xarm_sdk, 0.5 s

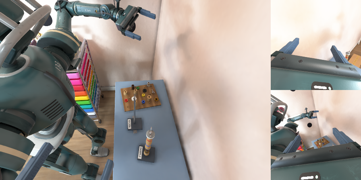R 318 -230 1358, 13 99 -7, 99 -13 0, 110. L 408 314 1329, 88 -46 -7, -45 -80 -40, 110. Camera 427 -281 1626, -7 63 -77, 99 11 0
right.set_servo_cartesian([318.1, -230.0, 1358.3, 179.6, -86.0, 82.7])
right.set_gripper_position(850)
left.set_servo_cartesian([408.3, 313.5, 1329.2, -99.9, -66.0, -108.6])
left.set_gripper_position(850)

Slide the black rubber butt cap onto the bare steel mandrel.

right.set_servo_cartesian([318.2, -230.1, 1358.3, 179.6, -86.0, 82.7])
left.set_servo_cartesian([417.8, 277.1, 1311.8, -108.0, -62.2, -107.8])
